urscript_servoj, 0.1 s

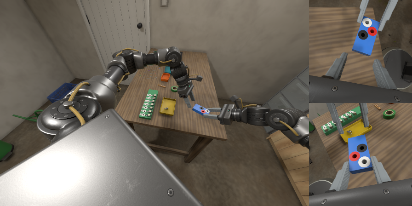R joints 77 11 -88 70 -42 23 -124, 578 102 118, -11 81 -57, 99 12 -1, 44. L joints 78 46 -76 96 -68 11 -115, 563 208 135, 8 -56 -83, -97 -23 6, 57. Torso joints 676. Camera 105 56 610, 47 47 -75, 71 -70 0
servoj([1.3399, 0.1921, -1.5277, 1.2250, -0.7279, 0.3938, -2.1665]) # right
rq_move(152) # right
servoj([1.3687, 0.7999, -1.3219, 1.6725, -1.1797, 0.1890, -2.0111]) # left
rq_move(124) # left
set_torso([0.676])

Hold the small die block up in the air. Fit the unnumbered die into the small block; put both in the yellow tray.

servoj([1.3393, 0.1928, -1.5271, 1.2262, -0.7272, 0.3934, -2.1664]) # right
rq_move(175) # right
servoj([1.4550, 0.7897, -1.3908, 1.6775, -1.2765, 0.1689, -1.8827]) # left
